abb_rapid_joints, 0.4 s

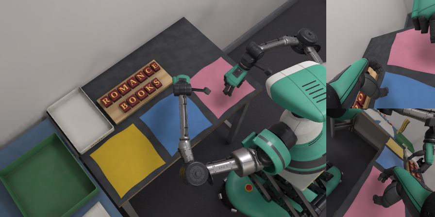R joints 101 32 -63 116 97 -76 -6, 422 47 83, -1 0 -100, 1 100 0, 46, tips 15 17 124, 24 77 125, 6 78 125, -10 40 66, -21 39 59. L joints 131 72 -90 109 103 -69 -7, 555 243 118, 3 5 -100, -72 70 2, 50, tips 15 -15 124, 24 -79 126, 6 -79 125, -10 -40 66, -22 -39 60. Torso joints 89. Base. Camera -4 769 1520, 36 -26 -90, -64 -76 -4
T_ROB_R: MoveAbsJ [101.0,32.0,-63.5,116.2,96.6,-76.2,-6.1], vmax, fine, tool0;
T_ROB_R: g_MoveTo 45.7;
T_ROB_R: Set_thumb [15.3,16.7,124.2];
T_ROB_R: Set_index [23.6,76.9,125.4];
T_ROB_R: Set_middle [6.4,78.0,125.3];
T_ROB_R: Set_ring [-10.0,40.2,65.5];
T_ROB_R: Set_little [-21.3,39.4,59.1];
T_ROB_L: MoveAbsJ [130.7,72.0,-90.4,108.9,102.9,-69.4,-6.8], vmax, fine, tool0;
T_ROB_L: g_MoveTo 49.6;
T_ROB_L: Set_thumb [14.9,-14.6,124.3];
T_ROB_L: Set_index [23.8,-79.1,125.5];
T_ROB_L: Set_middle [6.4,-79.2,125.3];
T_ROB_L: Set_ring [-9.9,-40.1,66.0];
T_ROB_L: Set_little [-21.6,-38.9,60.0];
Set_torso [88.8];
Set_base [0.0,0.0,0.0];

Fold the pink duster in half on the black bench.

T_ROB_R: MoveAbsJ [99.5,32.5,-64.4,117.3,94.9,-75.0,-6.1], vmax, fine, tool0;
T_ROB_R: g_MoveTo 49.7;
T_ROB_R: Set_thumb [15.3,14.7,123.9];
T_ROB_R: Set_index [23.4,79.2,125.1];
T_ROB_R: Set_middle [6.3,79.1,125.9];
T_ROB_R: Set_ring [-10.0,40.5,66.6];
T_ROB_R: Set_little [-21.3,39.4,60.1];
T_ROB_L: MoveAbsJ [126.6,63.2,-88.5,103.6,109.3,-68.0,-17.5], vmax, fine, tool0;
T_ROB_L: g_MoveTo 49.3;
T_ROB_L: Set_thumb [15.1,-14.8,124.4];
T_ROB_L: Set_index [23.8,-78.9,125.6];
T_ROB_L: Set_middle [6.4,-79.4,125.4];
T_ROB_L: Set_ring [-9.3,-40.1,65.7];
T_ROB_L: Set_little [-21.4,-38.9,60.1];
Set_base [-0.1,-0.2,0.0];
